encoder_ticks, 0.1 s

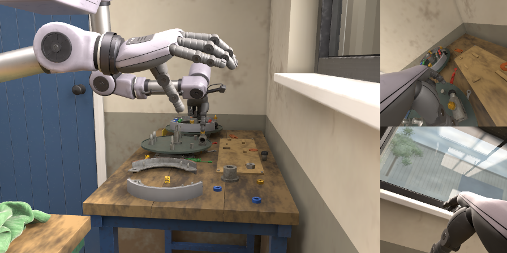R joints -37 8 140 6 -20 19, 381 -256 310, 70 26 -67, 71 -17 68, 96, tips 15 -12 123, 26 105 124, 5 106 125, -16 106 122, -40 102 103. L joints -10 16 102 -21 -97 97, 326 463 103, 0 0 -100, 12 -99 0, 56, tips 15 2 124, 25 -95 126, 5 -43 74, -11 -40 66, -27 -38 59. Torso joints 618. Base. Camera 423 -826 346, -11 98 -19, 99 11 0
1625,2142,3645,2114,1823,2262,96,15,-12,123,26,105,124,5,106,125,-16,106,122,-40,102,103,1934,2227,3205,1806,943,3153,56,15,2,124,25,-95,126,5,-43,74,-11,-40,66,-27,-38,59,618,0,0,2048

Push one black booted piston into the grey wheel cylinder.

1625,2143,3645,2113,1823,2264,96,15,-12,123,26,105,124,5,106,125,-16,106,122,-40,102,103,1938,2215,3160,1801,983,3166,56,15,2,124,25,-95,126,5,-43,73,-12,-40,66,-28,-39,59,618,0,0,2048
